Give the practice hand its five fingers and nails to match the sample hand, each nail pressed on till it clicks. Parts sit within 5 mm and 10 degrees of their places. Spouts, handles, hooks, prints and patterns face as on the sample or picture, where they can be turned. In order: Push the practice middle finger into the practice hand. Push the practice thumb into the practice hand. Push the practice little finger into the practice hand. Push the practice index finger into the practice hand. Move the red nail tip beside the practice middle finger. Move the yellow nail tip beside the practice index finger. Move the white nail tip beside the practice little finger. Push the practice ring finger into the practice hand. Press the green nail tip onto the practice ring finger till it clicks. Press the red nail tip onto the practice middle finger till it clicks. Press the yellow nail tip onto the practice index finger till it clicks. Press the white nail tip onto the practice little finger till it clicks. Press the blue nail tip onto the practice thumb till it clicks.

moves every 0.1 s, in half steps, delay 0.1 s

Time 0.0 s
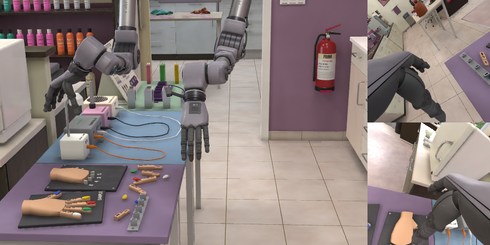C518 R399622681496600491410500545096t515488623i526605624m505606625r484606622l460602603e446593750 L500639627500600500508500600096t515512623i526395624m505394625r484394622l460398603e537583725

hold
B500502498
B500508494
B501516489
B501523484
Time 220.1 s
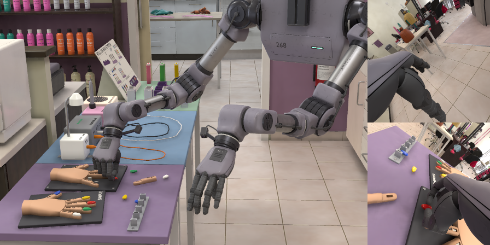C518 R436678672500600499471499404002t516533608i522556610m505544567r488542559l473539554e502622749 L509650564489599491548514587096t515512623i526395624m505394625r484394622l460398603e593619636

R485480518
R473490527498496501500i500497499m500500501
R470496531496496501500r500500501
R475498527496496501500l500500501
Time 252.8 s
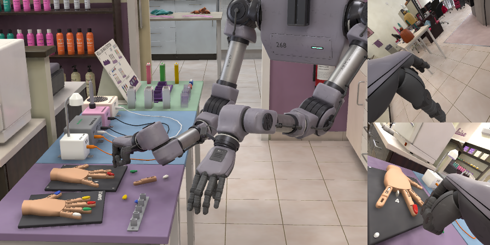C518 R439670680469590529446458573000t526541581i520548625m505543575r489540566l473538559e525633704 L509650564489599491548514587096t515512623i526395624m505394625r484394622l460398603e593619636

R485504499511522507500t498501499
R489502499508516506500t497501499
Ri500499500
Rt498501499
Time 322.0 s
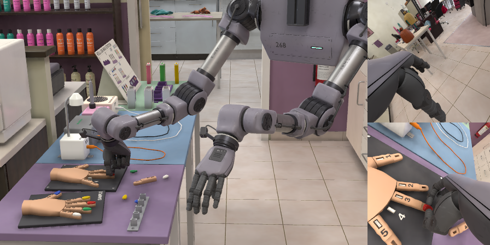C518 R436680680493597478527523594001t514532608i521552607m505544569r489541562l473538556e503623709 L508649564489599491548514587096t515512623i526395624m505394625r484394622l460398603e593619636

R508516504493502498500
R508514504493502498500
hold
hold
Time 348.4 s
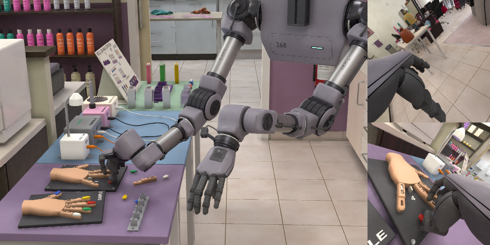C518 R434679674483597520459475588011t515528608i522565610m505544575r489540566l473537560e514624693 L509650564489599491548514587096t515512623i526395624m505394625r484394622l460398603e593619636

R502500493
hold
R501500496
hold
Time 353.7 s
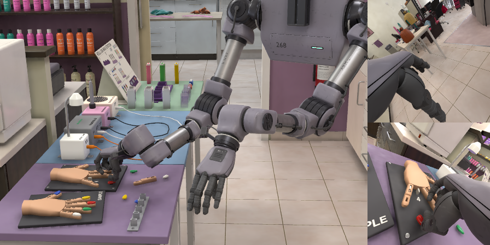C518 R432677672478597514435475572011t515528608i522565610m505544575r489540566l473537560e520631703 L509650564489599491548514587096t515512623i526395624m505394625r484394622l460398603e593619636

R514478491t500501500
R509486495
hold
R500500500
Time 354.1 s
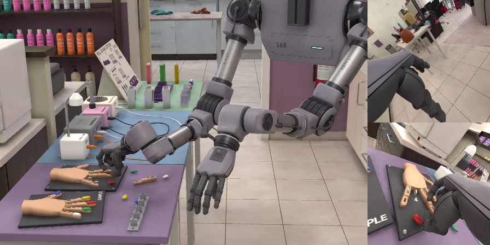C518 R435673671478597514435475571010t515529608i522565610m505544575r489540566l473537560e521631703 L509650564489599491548514587096t515512623i526395624m505394625r484394622l460398603e593619636

hold
hold
hold
R501502497499512496500
R503504495496524493500
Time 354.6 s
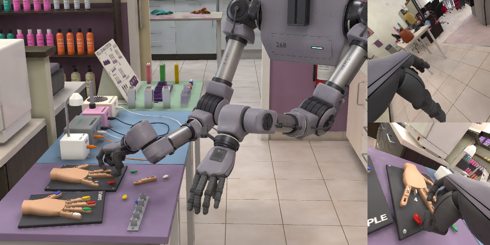C518 R435674671479597514437476574010t515529608i522565610m505544575r489540566l473537560e520630701 L509650564489599491548513587096t515512623i526395624m505394625r484394622l460398603e593619636

R502504493493532492500
R503504495493534492500
R503506495493536490500
R503506495491536490500
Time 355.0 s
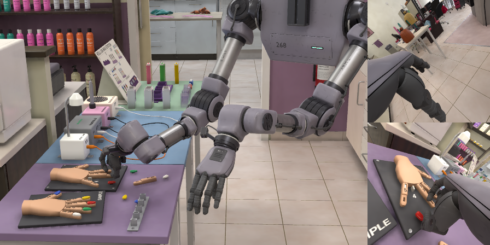C518 R436675670489599513456484588010t515529608i522565610m505544575r489540566l473537560e514624694 L509650564489599491548514587096t515512623i526395624m505394625r484394622l460398603e593619636

R503506495489536493500
R503506495489536493500
R505506494489536493500
R503506495490536495500
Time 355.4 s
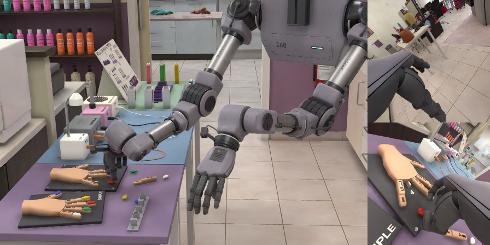C518 R437676668497600507482493598010t515529608i522565610m505544575r489540566l473537560e508617688 L509650564489599491548514587096t515512623i526395624m505394625r484394622l460398603e593619636

R503508495491532497500
R503512497492524496500
R501518497495514497500
R500518500
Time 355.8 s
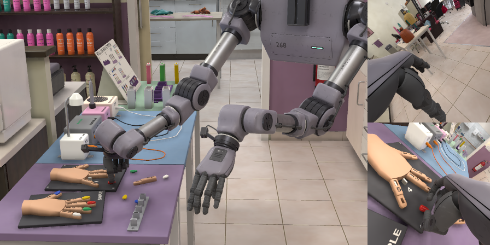C518 R438679667500600501500499600010t515529608i522565610m505544575r489540566l473537560e504612685 L509650564489599491548514587096t515512623i526395624m505394625r484394622l460398603e593619636

R500512500
hold
R499500498500500500500
hold
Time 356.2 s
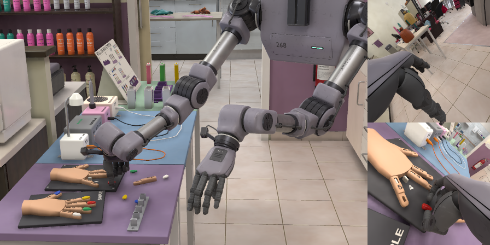C518 R438681667500600501500499600010t515529608i522565610m505544575r489540566l473537560e503611684 L509650564489599491548514587096t515512623i526395624m505394625r484394622l460398603e593619636

hold
R501502502500498500500
R501502502500496500500
hold
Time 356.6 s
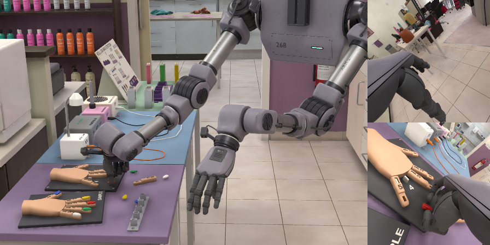C518 R438681667500600501499499600010t515529608i522565610m505544575r489540566l473537560e503611684 L509650564489599491548514587096t515512623i526395624m505394625r484394622l460398603e593619636

hold
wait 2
R499498498
R499498498500498500500
hold
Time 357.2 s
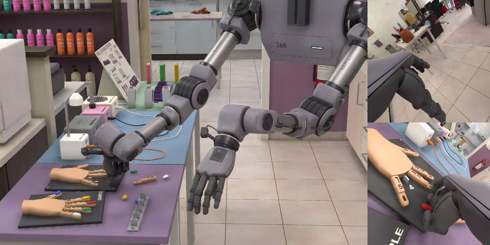C518 R437681667500600501498499600010t515529608i522565610m505544575r489540566l473537560e504611684 L509650564489599491548514587096t515512623i526395624m505394625r484394622l460398603e593619636

hold
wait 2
R500502500500502500500
hold
hold
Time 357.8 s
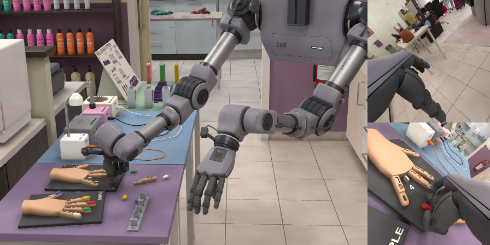C518 R438681667500600501499499600010t515529608i522565610m505544575r489540566l473537560e503611684 L509650564489599491548514587096t515512623i526395624m505394625r484394622l460398603e593619636

hold
hold
R501498502
hold
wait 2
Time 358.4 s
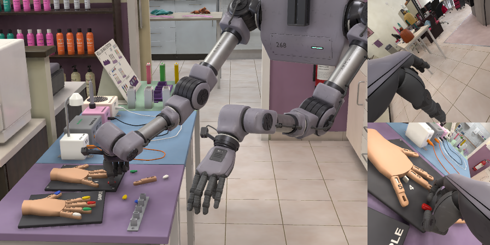C518 R438681667500600501499499600010t515529608i522565610m505544575r489540566l473537560e504612685 L509650564489599491548514587096t515512623i526395624m505394625r484394622l460398603e593619636

hold
R500498500
hold
R500500500
hold
R499502498
hold
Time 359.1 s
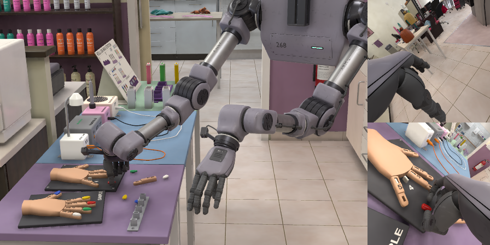C518 R438681667500600501499499600010t515529608i522565610m505544575r489540566l473537560e504612684 L509650564489599491548514587096t515512623i526395624m505394625r484394622l460398603e593619636

R500500500
hold
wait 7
Rt500503500i500497500
Rt500504500i499495500
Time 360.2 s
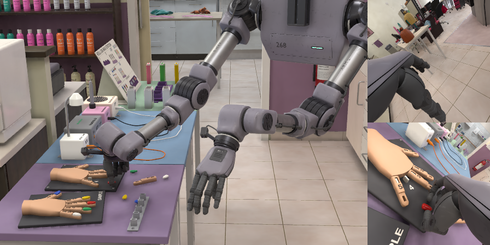C518 R438681667500600501499499600010t515529608i522565610m505544575r489540566l473537560e504612684 L509650564489599491548514587096t515512623i526395624m505394625r484394622l460398603e593619636

Rt500504500
Rt500503500i499495500
Rt500502500i499495500
Rt500502500
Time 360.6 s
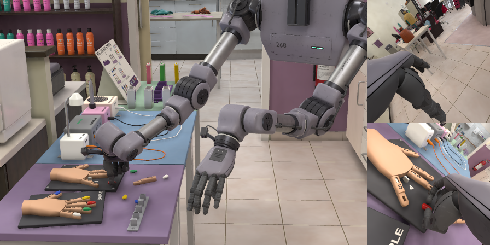C518 R438681667500600501499499600003t515533609i522558610m505544575r489540566l473537560e504612684 L509650564489599491548514587096t515512623i526395624m505394625r484394622l460398603e593619636

Rt500503500
Rt500500499i500499499
R500502500t501503498i500496498m500500497r500500498l500500498
Ri500496497r500500497
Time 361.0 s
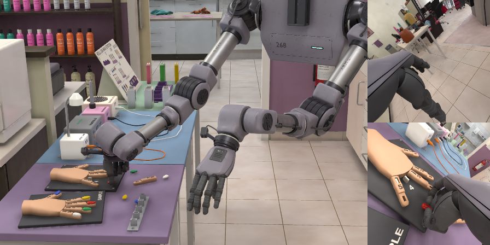C518 R438681667500600501499499600001t515534609i522556610m505544574r489540566l473537560e504611684 L509650564489599491548514587096t515512623i526395624m505394625r484394622l460398603e593619636

Rt501504498i500495498m500500497r500500497l500500497
Rm500500497r500500497
Rm500500497r500500497l500500498
Rm500500497r500500497l500500498
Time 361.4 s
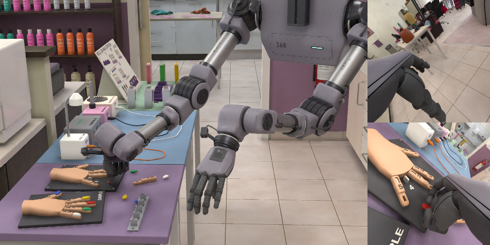C518 R437681667500600501499499600001t515533608i522556610m505544570r489540562l473537557e504611684 L509650564489599491548514587096t515512623i526395624m505394625r484394622l460398603e593619636

hold
Rt501505498m500500497r500501497l500500498
hold
R502500499
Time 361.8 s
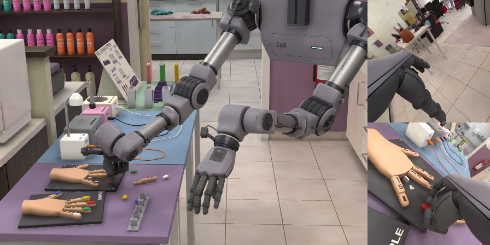C518 R437681667500600501499499600001t515533609i522556610m505544566r488541558l473537554e504611684 L509650564489599491548514587096t515512623i526395624m505394625r484394622l460398603e593619636

Rm500501498r500501499l500501499
hold
hold
R500494500
R500488500l500501499
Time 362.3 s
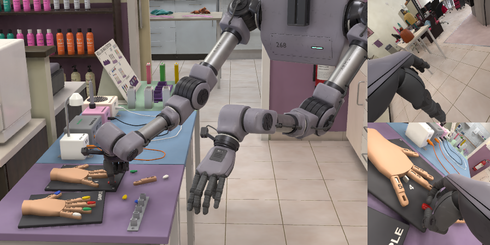C518 R438681667500600501499499600002t515533609i522556610m505545564r488542557l473538553e504612685 L509650564489599491548514587096t515512623i526395624m505394625r484394622l460398603e593619636

hold
hold
hold
R501488504500502500500t501508497i500493496
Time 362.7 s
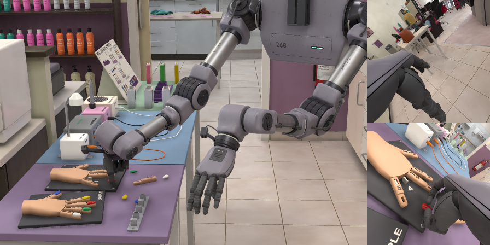C518 R438679667500600501499499600002t515533609i522556610m505545564r488542557l472539552e504612685 L509650564489599491548514587096t515512623i526395624m505394625r484394622l460398603e593619636

R501480510500506500500t501512495i499490494
R502484525500512500500m500500499r500501499l500501499
R503490535500518500500t502512494i499489493
R502494539500520500500i499489494
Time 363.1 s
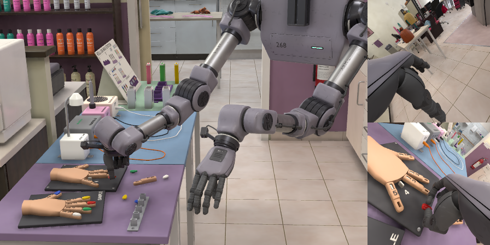C518 R438676671500600501505499600002t515533609i522556610m505545564r488543557l472540552e504615690 L509650564489599491548514587096t515512623i526395624m505394625r484394622l460398603e593619636

R501498537500520500500t502511495i499490494m500500499
R500500534501518497500
R500500525501516497500t502510495i499491495
R499500515r500500499
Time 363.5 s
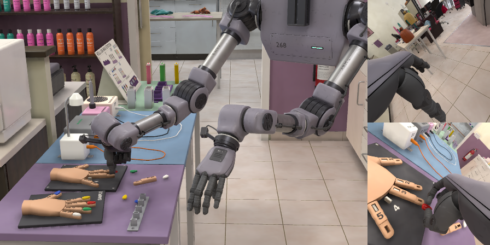C518 R438676679500600502520498598002t515533609i522556610m505545563r488543556l472540551e502617695 L509650564489599491548513587096t515512623i526395624m505394625r484394622l460398603e593619636

hold
R500500500500500500500t502509495
R500500500t502509496
Ri500492496
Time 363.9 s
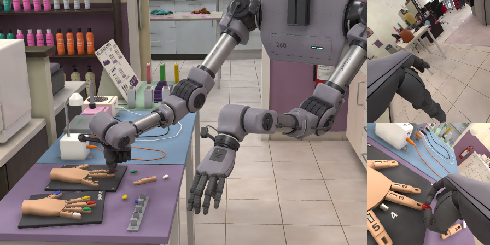C518 R438676680500600502522498597002t515533609i522556610m505545563r488543555l472540551e502617695 L509650564489599491548514587096t515512623i526395624m505394625r484394622l460398603e593619636

R494500508501492502500
R488502514499484503500
R489506512499486503500t501508496
R492510507
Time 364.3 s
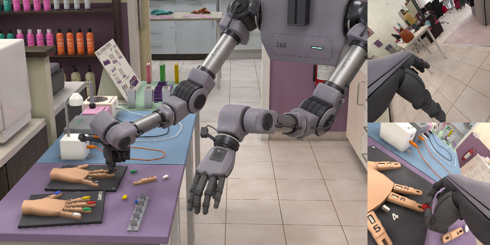C518 R437676682499600501515499599002t515533609i522556611m505545563r488543555l472540551e502619698 L509650564489599491548514587096t515512623i526395624m505394625r484394622l460398603e593619636

R496508501500498500500i499493495
hold
Rt502507497
hold
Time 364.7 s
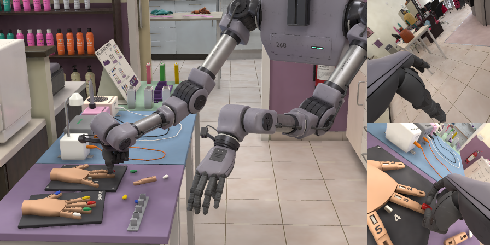C518 R436677682499600501513499599002t515533609i522556610m505545563r488543555l472540551e502619698 L509650564489599491548514587096t515512623i526395624m505394625r484394622l460398603e593619636

Rt502509496i500492496
R498502501i499492495
R498504501t501510495
R500504500
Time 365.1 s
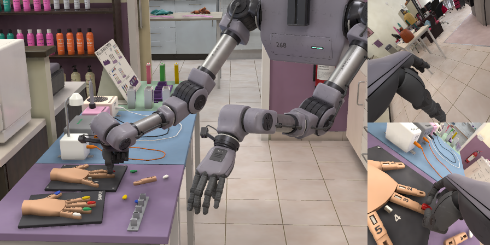C518 R436678682499600501513499599002t515533609i522556610m505545563r488543555l472540551e502618698 L509650564489599491548514587096t515512623i526395624m505394625r484394622l460398603e593619636

R500504500
hold
hold
hold
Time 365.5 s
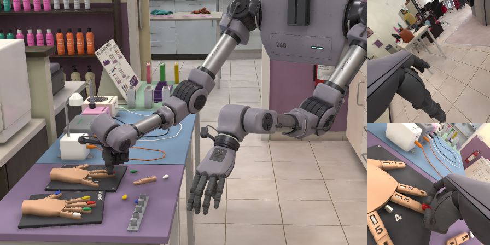C518 R436678682499600501513499599002t515533609i522556610m505545563r488543555l472540551e502618697 L509650564489599491548514587096t515512623i526395624m505394625r484394622l460398603e593619636

hold
R500502500
R500504500
R500504500
hold
Rt503511495i499491495
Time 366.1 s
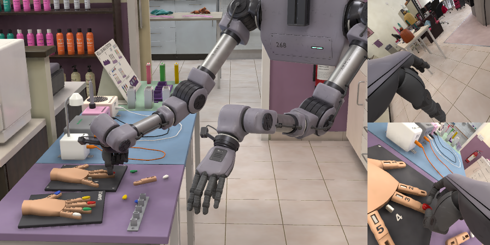C518 R436678682499600501513499599002t514533609i522555610m505545563r488543555l472540551e502618697 L509650564489599491548514587096t515512623i526395624m505394625r484394622l460398603e593619636

hold
Ri499490495
hold
hold
R501506502501500497500
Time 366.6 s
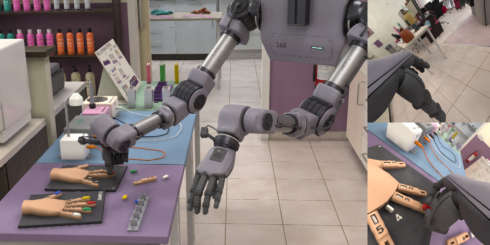C518 R436678682499600501513499599002t514533609i522555610m505545563r488543555l472540551e502618697 L509650564489599491548514587096t515512623i526395624m505394625r484394622l460398603e593619636

hold
R501506502499500496500i499491495
R503506501499500496500i499492495
hold
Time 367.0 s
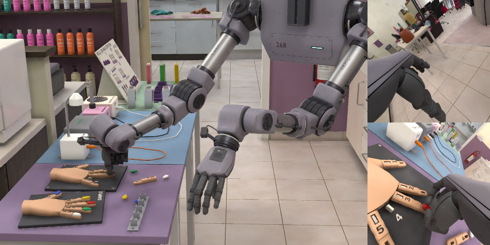C518 R435678682501600501513499599002t514533609i522555610m505545563r488543555l472540551e501617697 L509650564489599491548514587096t515512623i526395624m505394625r484394622l460398603e593619636

R503508501501500497500t504510495
R503508501501500496500t504511495i499491495
R501508502501500496500t504512495i499490495
Rt504514493i499489494
